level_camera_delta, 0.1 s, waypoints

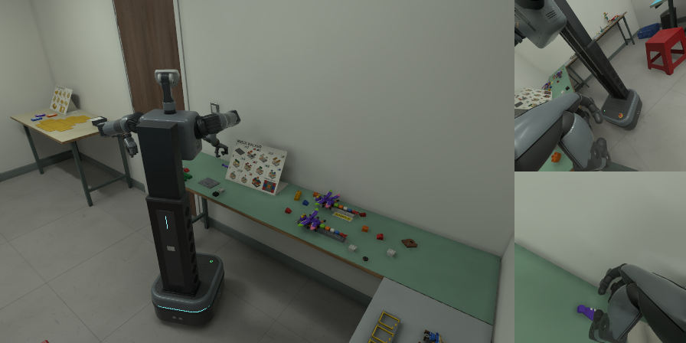R -276 1024 2219, 0 100 -1, 75 0 66, 14, tips 17 25 108, 26 68 109, 6 44 75, -13 41 67. L -918 966 2100, 1 100 -2, -69 2 73, 13, tips 17 -26 108, 26 -67 109, 6 -44 75, -13 -41 67. Base. Camera 1889, 0 46 89, 100 0 0

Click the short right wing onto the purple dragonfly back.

R508552511501481501501t500500500i500499500m500500500r500500500 L501500501500500500499t500501501i500500500m500500500r500500500 B500500500
